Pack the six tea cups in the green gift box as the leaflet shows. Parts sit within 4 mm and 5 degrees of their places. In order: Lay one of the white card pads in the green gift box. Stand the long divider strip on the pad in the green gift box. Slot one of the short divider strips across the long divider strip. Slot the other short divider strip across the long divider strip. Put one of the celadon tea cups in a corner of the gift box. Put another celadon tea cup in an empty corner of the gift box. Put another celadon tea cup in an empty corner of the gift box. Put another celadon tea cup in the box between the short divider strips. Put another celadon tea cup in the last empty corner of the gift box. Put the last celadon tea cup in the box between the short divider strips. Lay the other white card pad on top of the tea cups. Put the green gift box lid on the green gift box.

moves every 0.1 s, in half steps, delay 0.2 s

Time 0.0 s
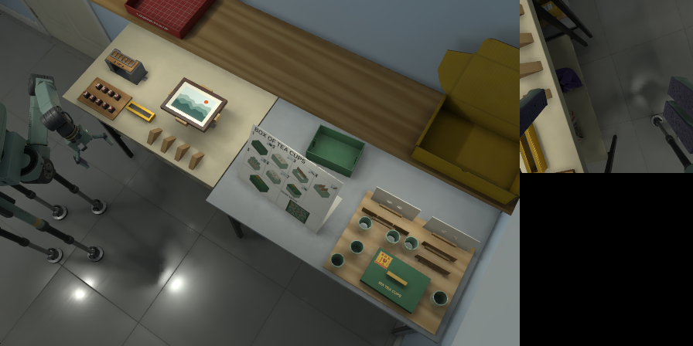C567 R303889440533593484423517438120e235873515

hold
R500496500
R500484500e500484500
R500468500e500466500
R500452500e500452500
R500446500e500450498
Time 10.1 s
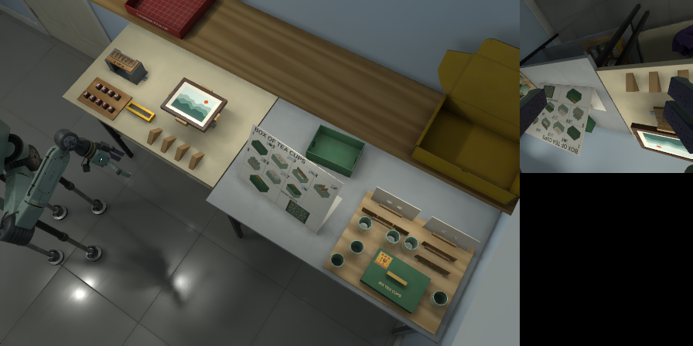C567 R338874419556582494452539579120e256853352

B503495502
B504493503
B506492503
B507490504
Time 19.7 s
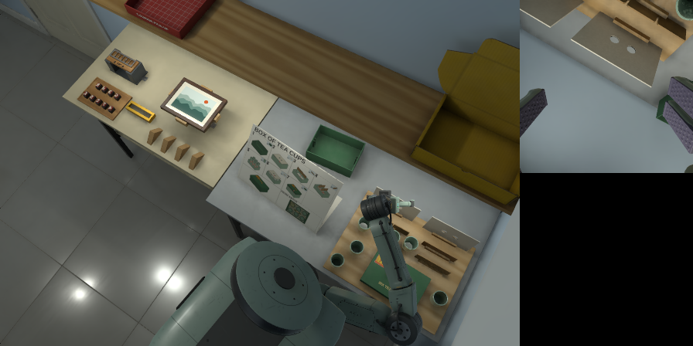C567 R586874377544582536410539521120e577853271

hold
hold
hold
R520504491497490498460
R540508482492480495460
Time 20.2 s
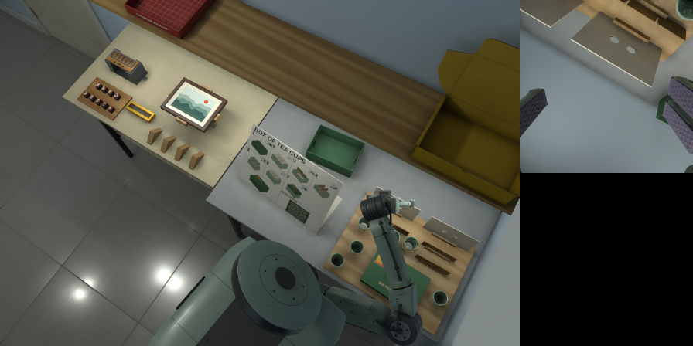C567 R586874377544582536410539521120e577853271

R559512474487472494460
R568512472486468491460e497536472
R571514470486466491460e493534470
R569514470488466490460
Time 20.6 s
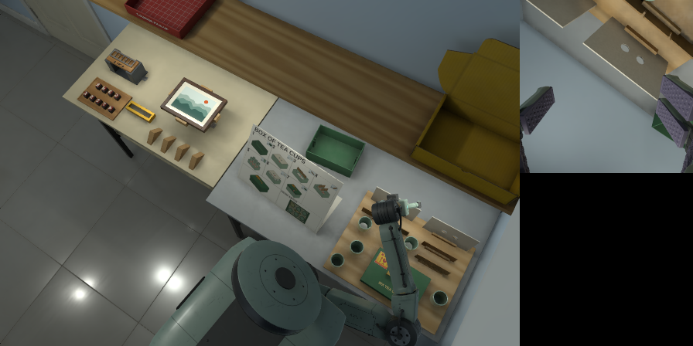C567 R594876373541583537410543505104e577858268

R570516468486466491460
R570516471488464490460
R569516470488464490460
R569516470488466490467e498522489
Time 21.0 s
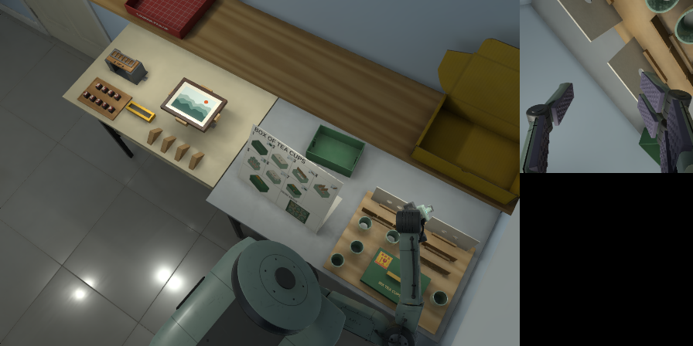C567 R608879367537585539414547479068e576865262

R569514470488466490500e498518492
R569514470489464488500e499516494
R569514470489464488500
R569514470490466489500
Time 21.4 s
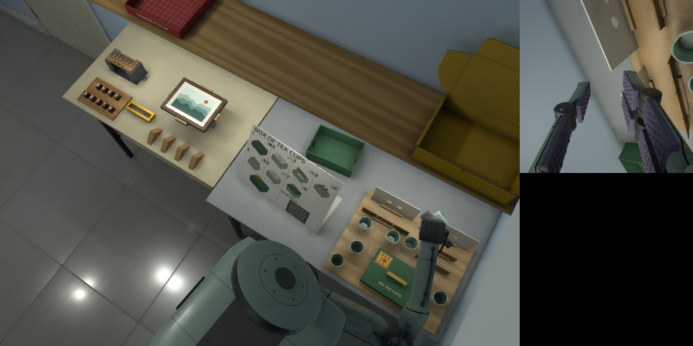C567 R623882361533585540426550454032e576871260

R565514472490468489500
R558514475492470490500
R546512480494476491500
R534508484495482492500e500500500
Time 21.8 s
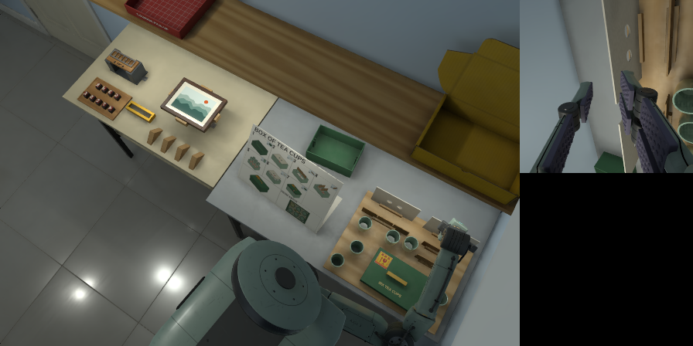C567 R636885355529586542443551435030e576875261

R517502492e500494500
hold
hold
R500500500500500500500
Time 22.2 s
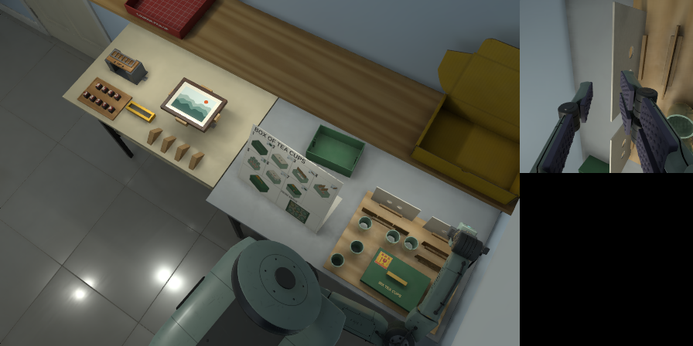C567 R642886352528586543453551428030e577876262

R500500500
R500502500497500501490
R501508506492500505500
R506516509484500511500
R508524514476500516500
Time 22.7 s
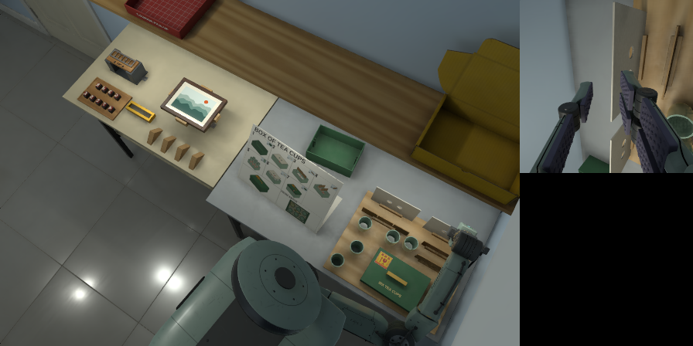C567 R642886352527586542453550428029e577875262

R509528515471500520500
R509530515468500520500
R512530515468500520500
R510528514469500518500
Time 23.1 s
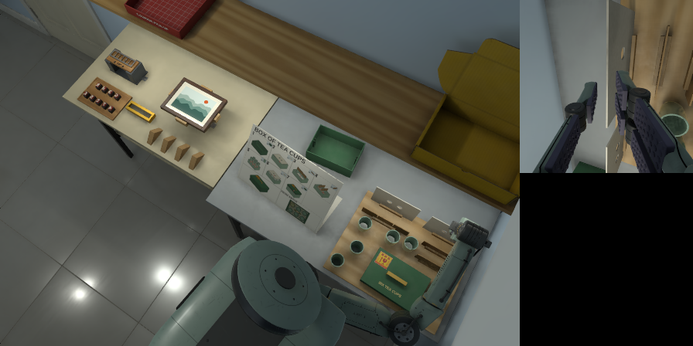C567 R644891354518594529449534421020e581870272

R509524513473500516496
R504530509478500512500e509486558
R502534504483500508500e506494539
R502538501487500506500e504496527
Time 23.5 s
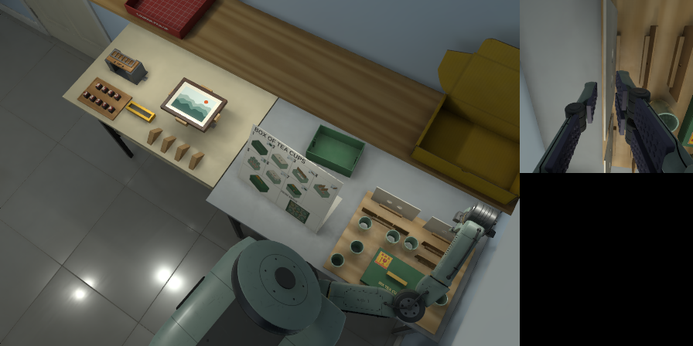C567 R646896357505600509446510417019e586865289

R502536501490502505500e503494521
R499522502495502504500e499492509
R500508500499500502500
hold
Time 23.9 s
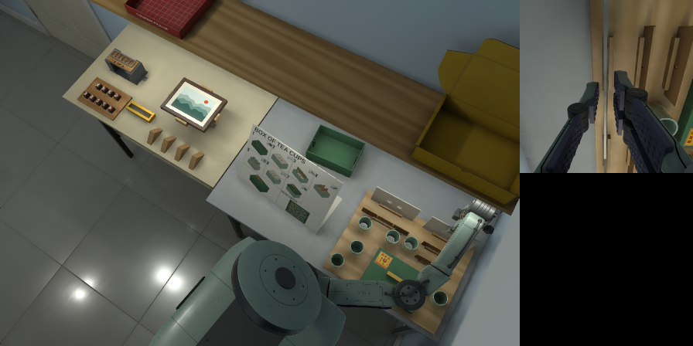C567 R646904358499600498445498416016e586864295

R500500500500500500484
hold
hold
hold
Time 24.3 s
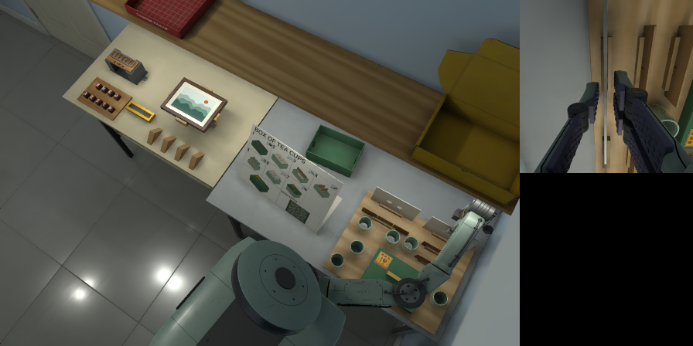C567 R646905358498600498445497417016e586864296

hold
hold
hold
hold
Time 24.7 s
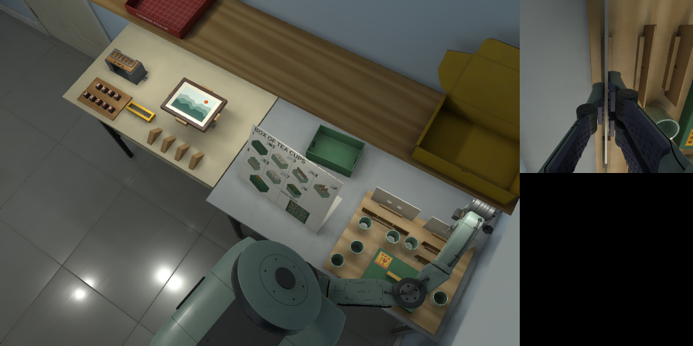C567 R646905358498600497445497417002e586864296

hold
hold
R500480500
R498458503501500498500
R485446516507498488500
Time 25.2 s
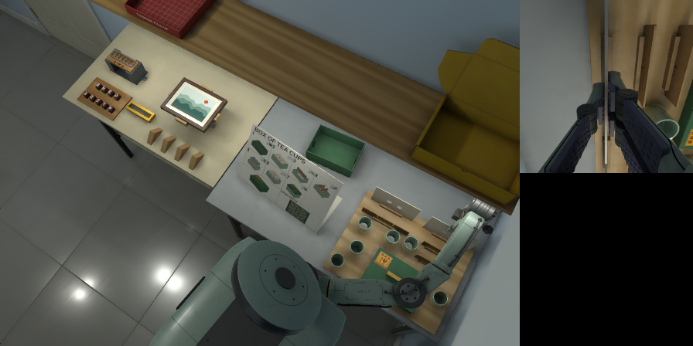C567 R646905358498600497445497417002e586864296

R467450533515496476500
R448462548521496471500e485490431
R433470561525496468500e486494437
R424480571524496470500e488498452
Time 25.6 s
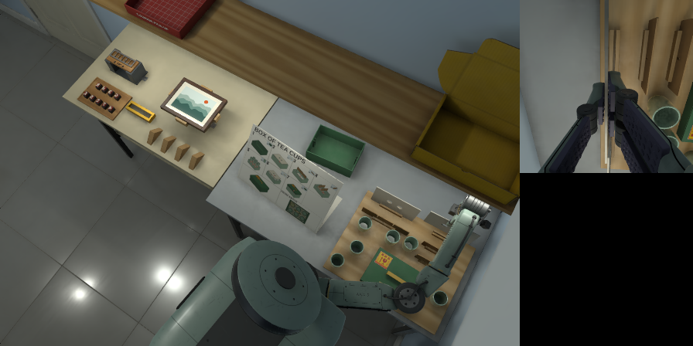C567 R642895362509599504447508416002e585860292

R420484575523494474500e492500471
R415488581520494480500e498500492
R414490580517494487500e502498511
R415492581514494492500e506496528
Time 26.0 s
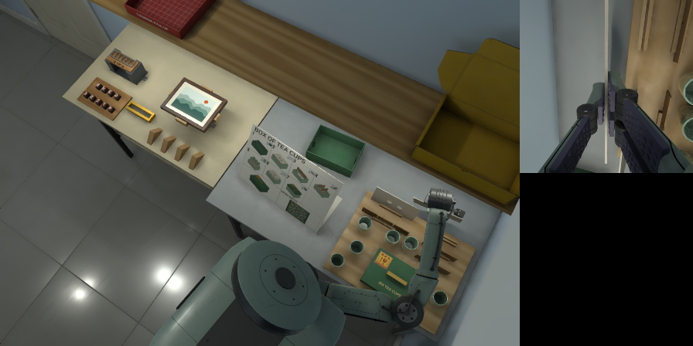C567 R626891377529594520454532417002e582859282

R415494581512494496500e507492538
R418492581509494501500e508490550
R418494581507496504500e509490560
R416494584507496507500e508492569
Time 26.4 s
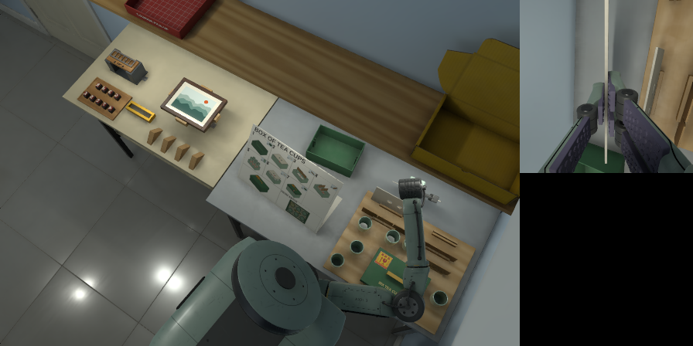C567 R609889393533590530459542419002e583858287

R419496583505496508500e504490571
R421496583505496508500e501490577
R420494585504498509500e498490582
R418494585504498509500e493488586
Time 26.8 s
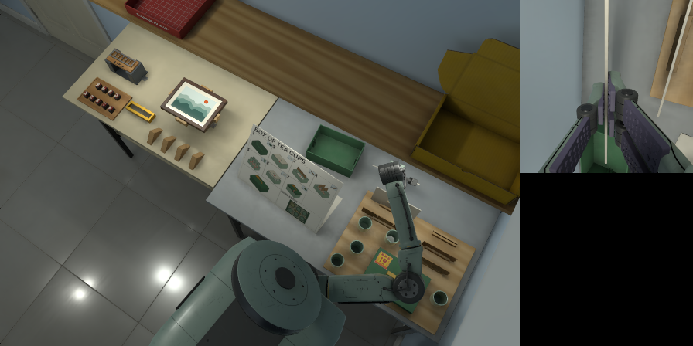C567 R592888410528590534459543420002e585856300

R418496581503498507500e490492583
R418498581503498507500e484490585
R417498578e480490584
R417498571502498504500e476490579
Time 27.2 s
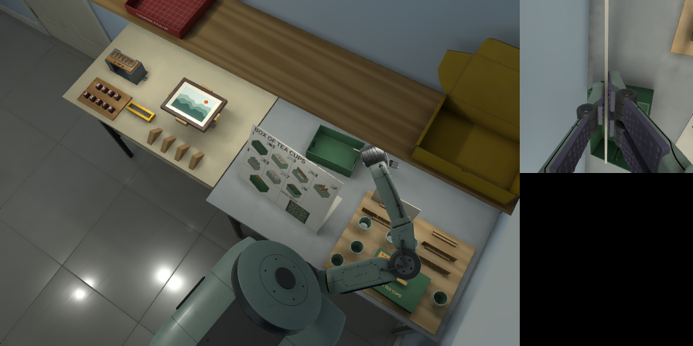C567 R575887427523591536458542420002e583853318

R417498564e474490571
R432500547e477492554
R450500530502500501500e484494537
R475500513
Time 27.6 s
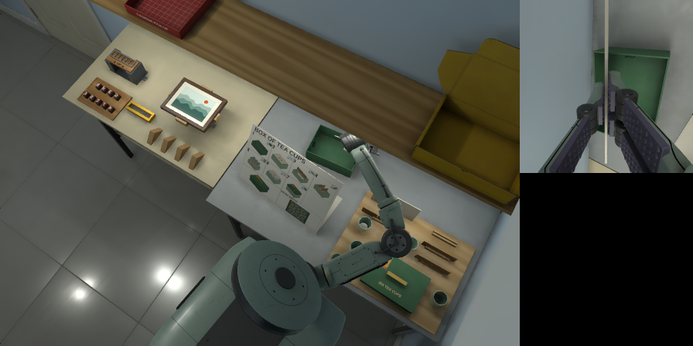C567 R559887442520591537457542420002e578851335

R491500504
hold
R500500500
R498500503
R480500520
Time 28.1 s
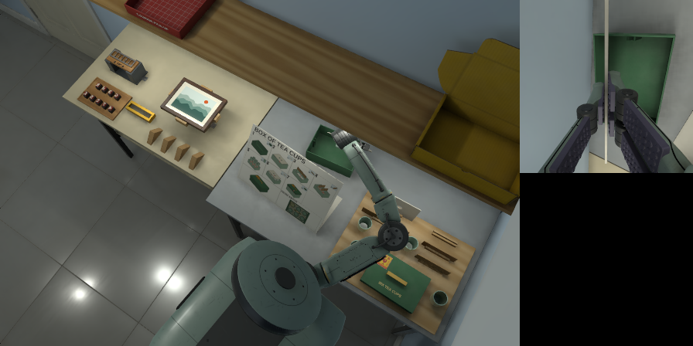C567 R554887444520591538457542420002e576850340

R463504540
R453518551
R460534548e476508549
R477556533e491518530
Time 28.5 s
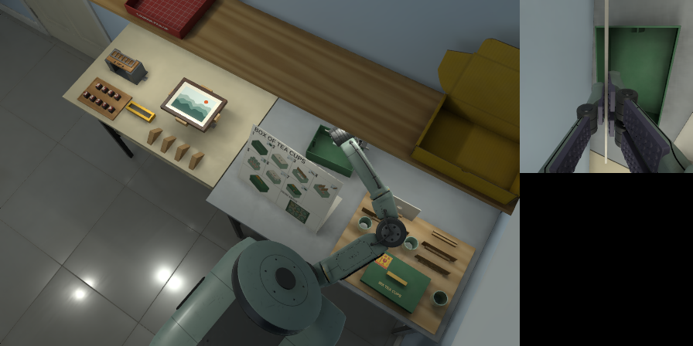C567 R550887448519591537457542420002e574850345

R494574517e503530514
R502574508
R506562506
R502544504
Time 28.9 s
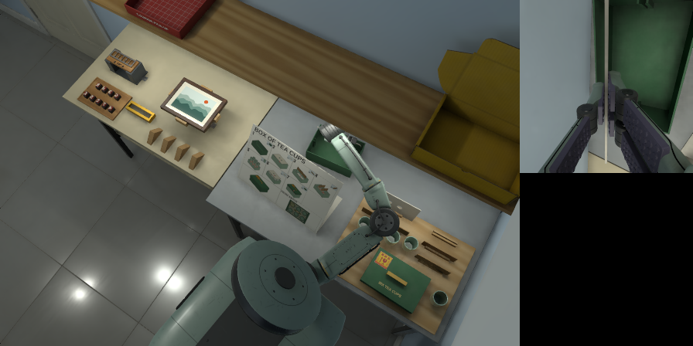C567 R545897455520591537457542420002e571854352

R502534504
R501518503
hold
hold
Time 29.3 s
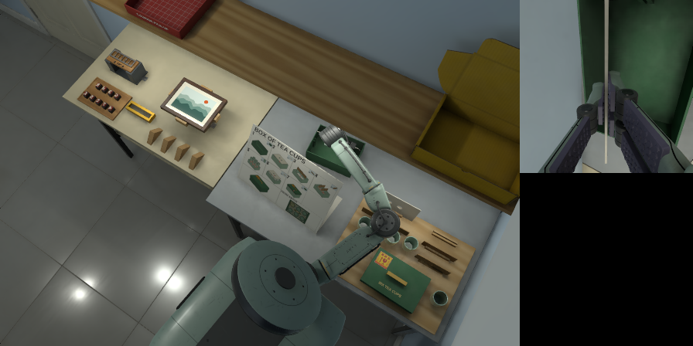C567 R546908456520591538457542420002e573860352

hold
hold
R503500499500500500516
hold
hold
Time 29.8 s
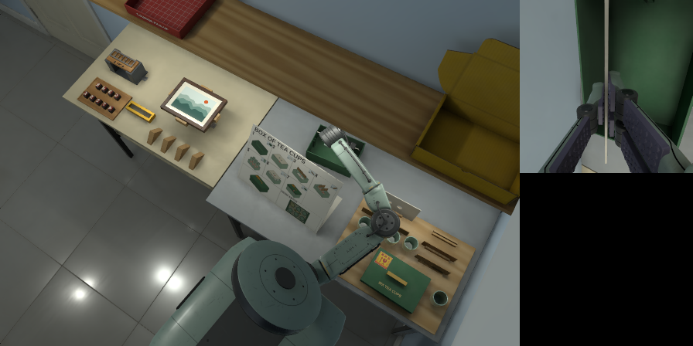C567 R546909457520591537457542420002e573860353

hold
hold
hold
R498498499500500500524
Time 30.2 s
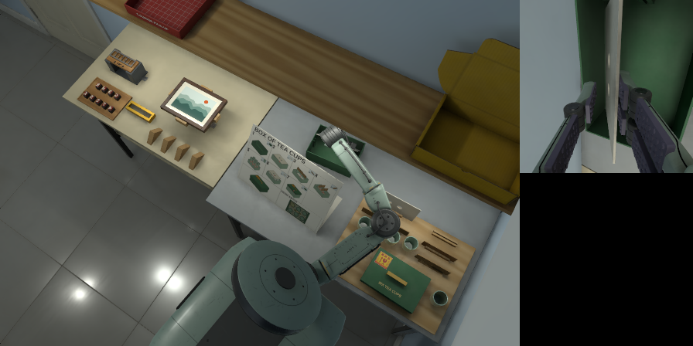C567 R546909456520591538457542420022e573860352

R498498496493500503500
R496498495486500508500
R494506491479500510500
R492514486479500510500e489500517
R490518482479500510500
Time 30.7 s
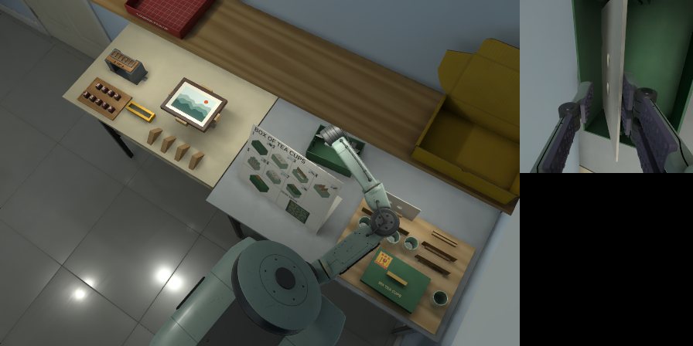C567 R545908456518593533456538419034e572860354

R491518480479500510500
R488522481479500510500
R490522482479500510500
R491522485481500512500
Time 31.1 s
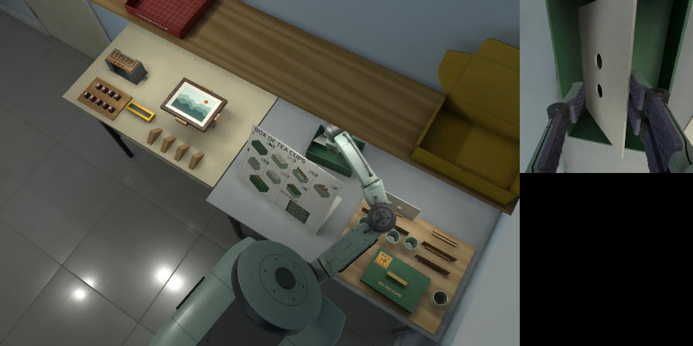C567 R544911453510598519454522414046e570861357

R494520487482500510500
R494518491486500508500
R495514492489500507500
R497512493490500505500
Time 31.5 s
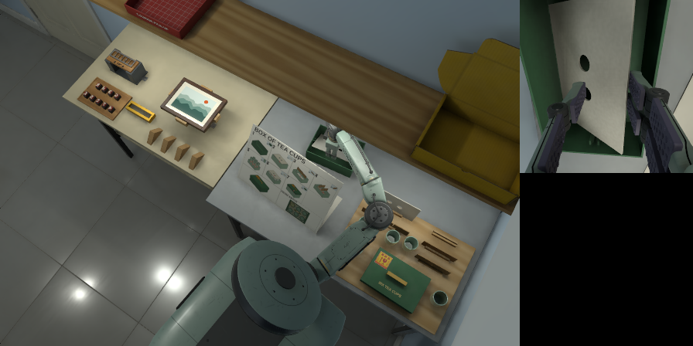C567 R542916449503600506453506412046e569864361

R499512494491500504500
R498512496491500504500
R498512496492500505500
R499508497495500504500
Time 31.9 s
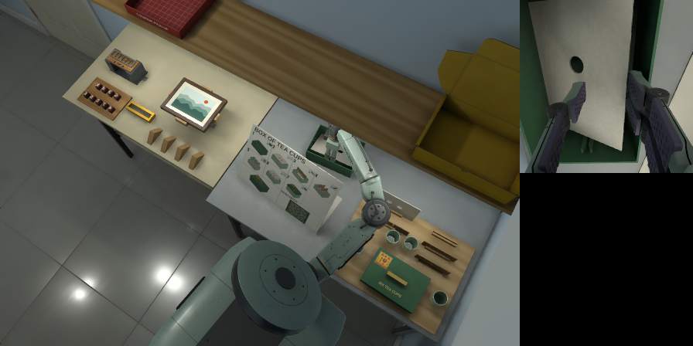C567 R541918448499600498453498412046e567867363

hold
hold
hold
R500488500e497486501
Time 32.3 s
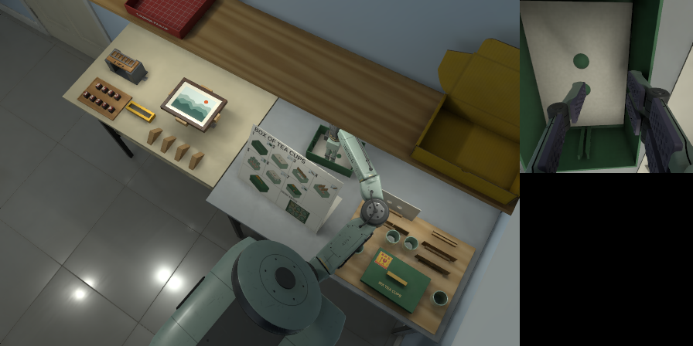C567 R541920447496600494453493412046e567868364

R500474500500500500484
R501456503
R504448500501500498500
R523442474506502494500
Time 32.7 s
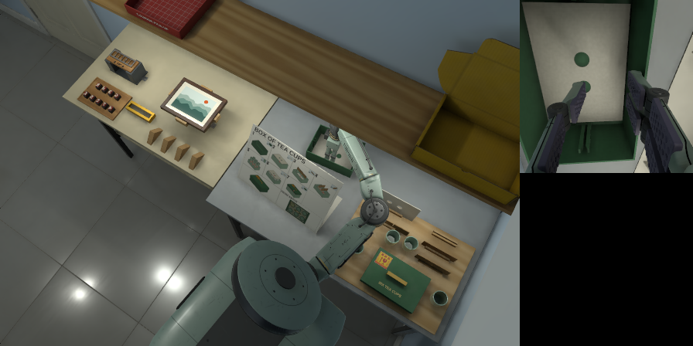C567 R541917447496600494453493412046e566866364

R544440445511504490500e542460430
R561446423516504489500e559462400
R564456415517504487500e558468385
R563468412520504487500e554478378
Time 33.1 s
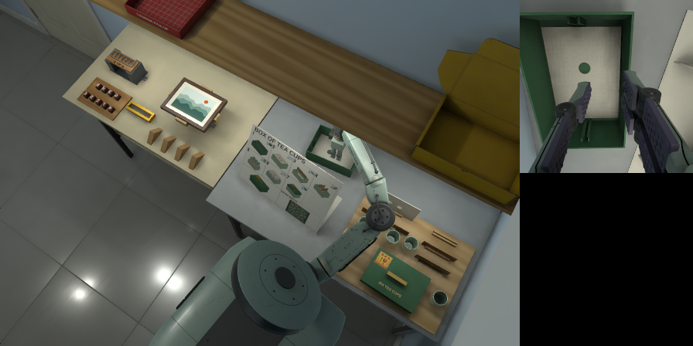C567 R547905441501600500451500413031e569860358

R562472409520504487500e545484372
R562476406522504488500e538494365
R562482406522502488500e529504365
R558490404519502488500e521512362
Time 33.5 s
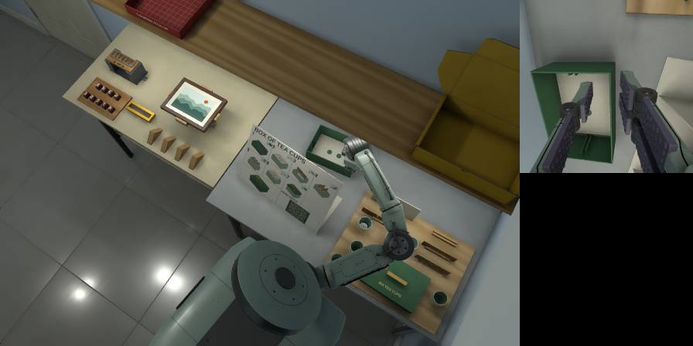C567 R560898422511598515450518415030e581855333

R555498402519502488500e512522361
R550506402518504490500e503534360
R548516398517504492500e493544358
R544524400514502492500e484554362
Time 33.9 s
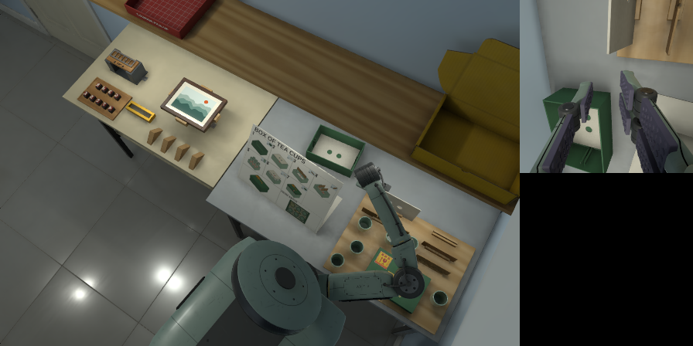C567 R571897403520594529451535420030e585857304

R539530401511500493500e473558367
R535536404510502495500e463562379
R531536411507502497500e457556392
R523530430e462540419
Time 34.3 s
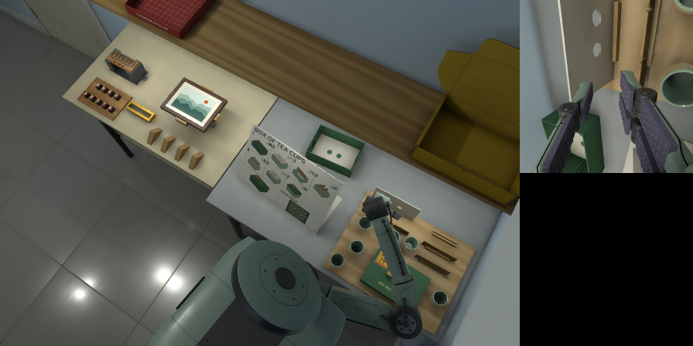C567 R580902382525589539452546425030e582868276

R515522450500500500500
R507514474
hold
hold
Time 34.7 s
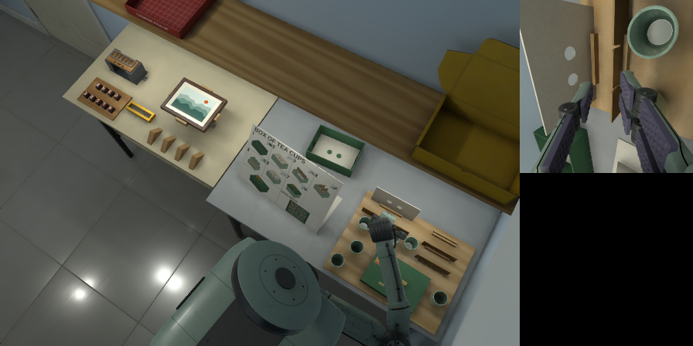C567 R584907369526587541452549427030e574877257

hold
R503504507492500505490
R507510511484500511500
R511516516473500516500
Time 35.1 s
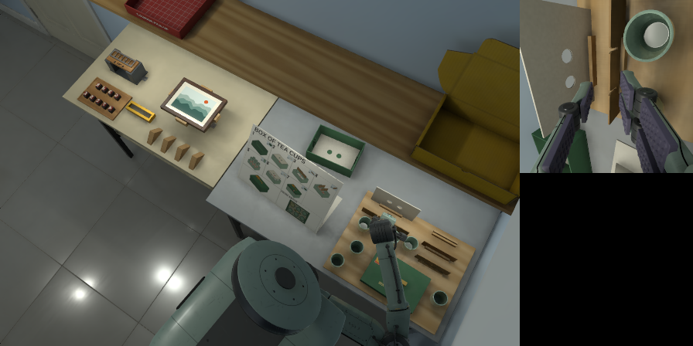C567 R584908368526588540452548427030e574878256

R513520517469500518500
R513518517469500518500
R511518516471500520496
R509518515475500517500e521480563
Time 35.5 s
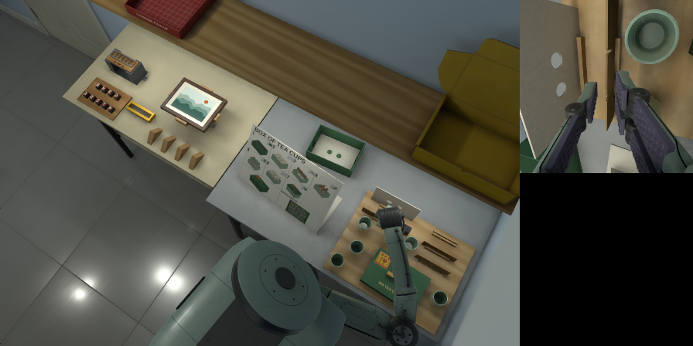C567 R587911372515596524448528420020e579872267

R507522511480500513500e515484552
R503530507485500509500
R501542503489500507500
R502546501490500505500
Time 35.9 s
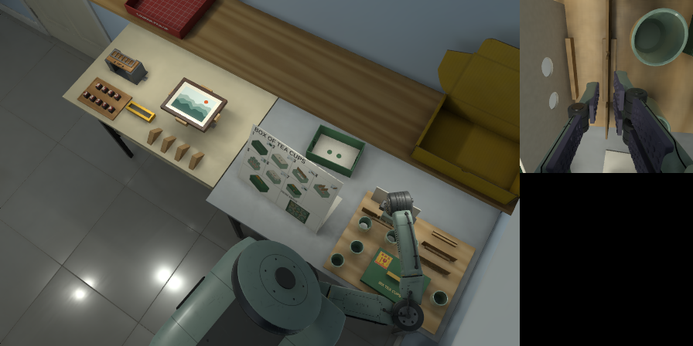C567 R588915374504600507446508417016e584868280

R502540501492500505500
R502522501
hold
R500500500
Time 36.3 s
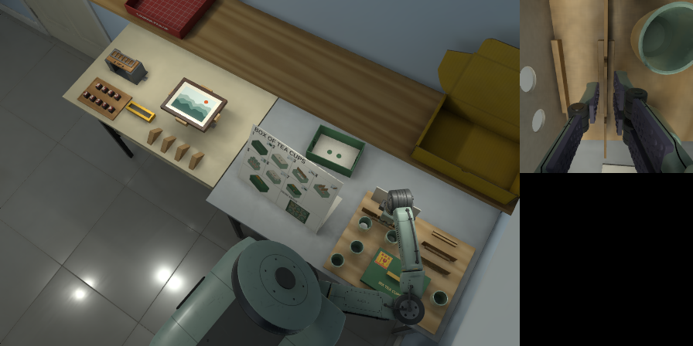C567 R589923375500600500445500416016e585871284

R500500500500500500484
R500500500
hold
hold
hold
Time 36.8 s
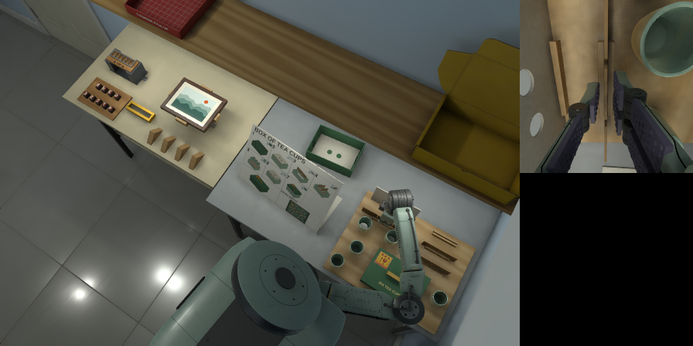C567 R589924375500600500445500416013e586872285

hold
hold
hold
R500496500
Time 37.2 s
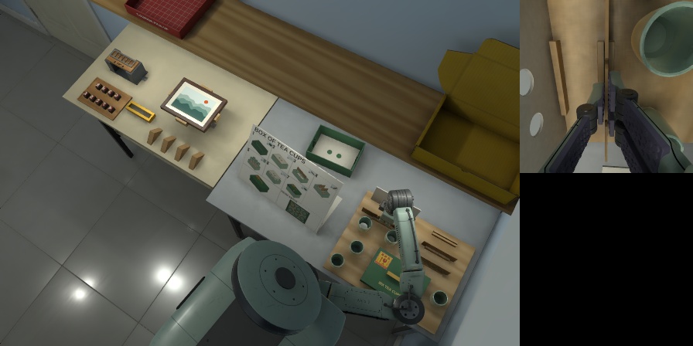C567 R589924375500600500445500416002e586872285

R500478500
R500458500501500498500e497476501
R498448503507500488500e493468489
R498444506517498477500e488470474
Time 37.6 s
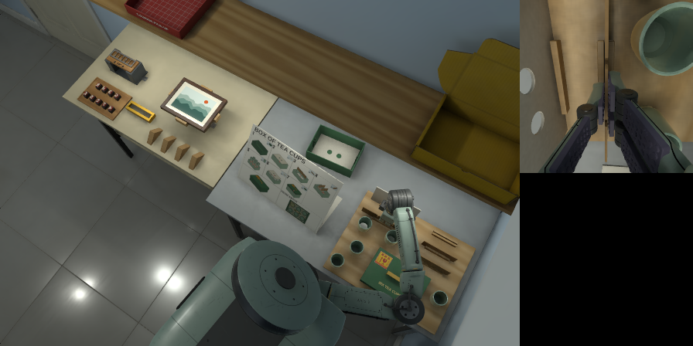C567 R589922375500600500445500416002e585871285

R495442511524498470500e485472467
R492438516525498468500e486474470
R483434527523498467500e489466488
R474428541521496471500e493462507
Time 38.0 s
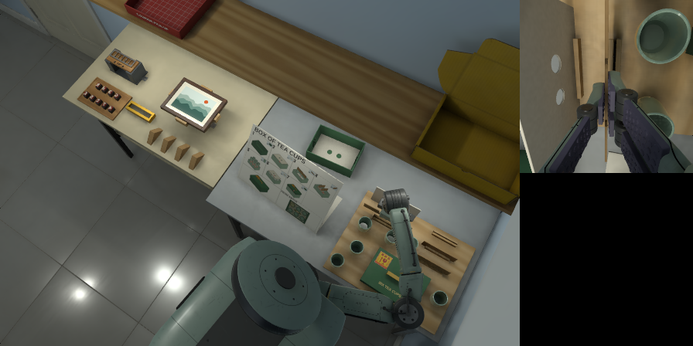C567 R588911376513599510447516417002e583865281

R463422559515496476500e499450539
R454430573507496488500e503448570
R446444584497496501500e505448600
R444464592491496511500e503458618
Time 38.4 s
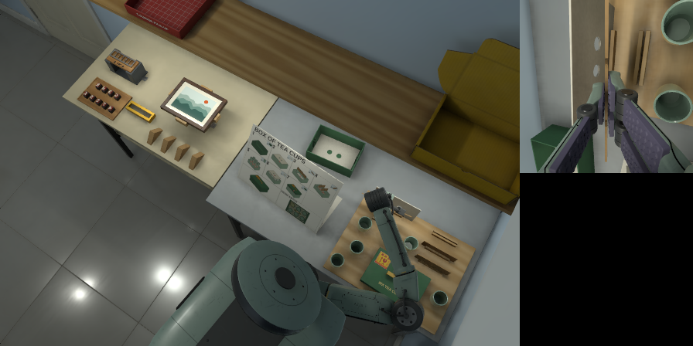C567 R583896384532591524454538419002e582857282

R451498597485496519500e503480625
R462532597482498524500
R466554595480498528500
R462558594481498526500
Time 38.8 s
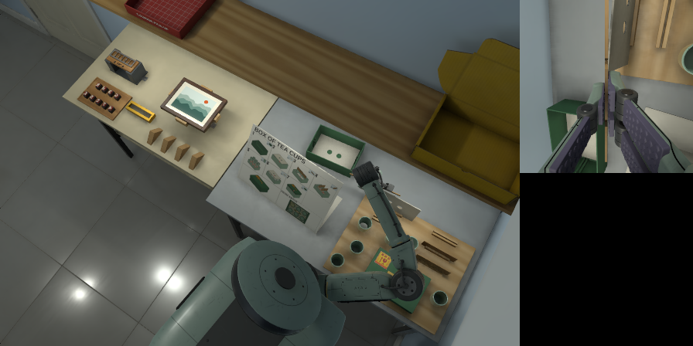C567 R572889402527594520455531416002e583849305

R453548593483496523500e481530623
R446534593485498519500e469520620
R442522591489498514500e461514610
R443516587493498512500e457512598
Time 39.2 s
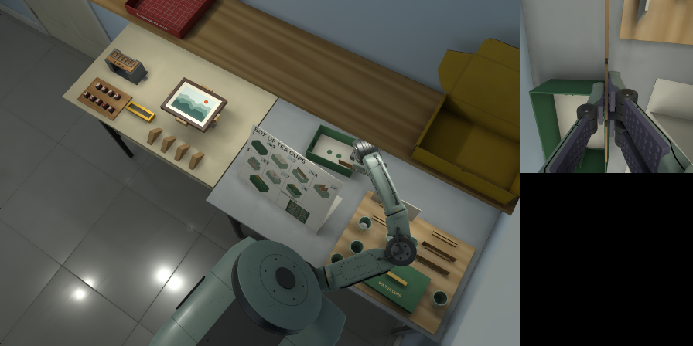C567 R564899421509599507452510413002e581855331

R454508568
R467502548
R482500524
hold
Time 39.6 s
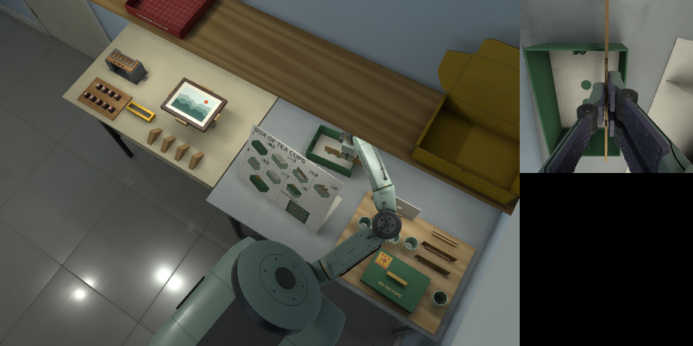C567 R553903438500600500453500412002e572857352

R502500501
hold
R497500505
R485502528
